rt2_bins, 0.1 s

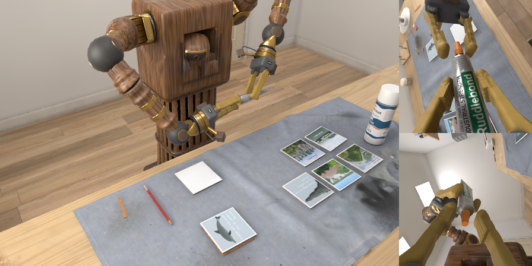R 443 -81 185, 3 98 18, -51 17 -84, 30. L 448 -15 198, 29 -62 -73, -85 19 -49, 33. Camera 1143 -693 731, -67 46 -58, 57 82 0

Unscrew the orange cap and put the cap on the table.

0 127 128 128 133 170 132 180 128 128 128 128 128 128 194
